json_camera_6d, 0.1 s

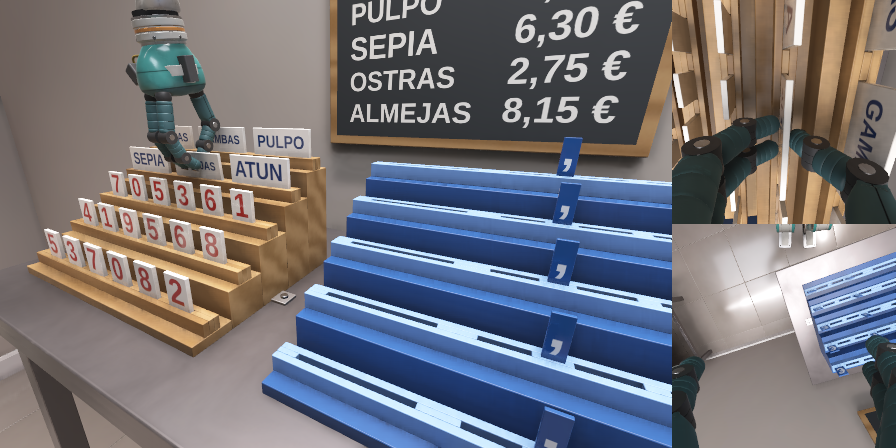R 308 -200 -22, 0 95 32, -71 -23 67, 126, tips 0 -75 146, 12 74 147, -12 74 147. L -210 -100 483, 7 89 45, 48 -43 76, 6, tips 0 11 146, 12 -12 147, -12 -12 147. Base. Head 45 19. Camera 220, 0 -95 -32
{"right": {"position": [0.308, -0.200, -0.022], "rotation": [-0.706, 0.225, -0.672, -0.709, -0.228, 0.668], "gripper": 0.126, "thumb": [0.000, -0.075, 0.146], "index": [0.012, 0.074, 0.147], "middle": [-0.012, 0.074, 0.147]}, "left": {"position": [-0.210, -0.100, 0.483], "rotation": [-0.873, -0.163, 0.460, 0.482, -0.429, 0.764], "gripper": 0.006, "thumb": [0.000, 0.011, 0.146], "index": [0.012, -0.012, 0.147], "middle": [-0.012, -0.012, 0.147]}, "base": [0.000, 0.000, 0.000], "head": [0.784, 0.324]}

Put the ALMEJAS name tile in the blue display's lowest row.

{"right": {"position": [0.307, -0.200, -0.022], "rotation": [-0.706, 0.225, -0.672, -0.709, -0.228, 0.668], "gripper": 0.126, "thumb": [0.000, -0.075, 0.146], "index": [0.012, 0.074, 0.147], "middle": [-0.012, 0.074, 0.147]}, "left": {"position": [-0.211, -0.100, 0.484], "rotation": [-0.873, -0.164, 0.459, 0.482, -0.424, 0.766], "gripper": 0.000, "thumb": [0.000, 0.007, 0.146], "index": [0.012, -0.006, 0.147], "middle": [-0.012, -0.006, 0.147]}, "base": [0.000, 0.000, 0.000], "head": [0.783, 0.324]}
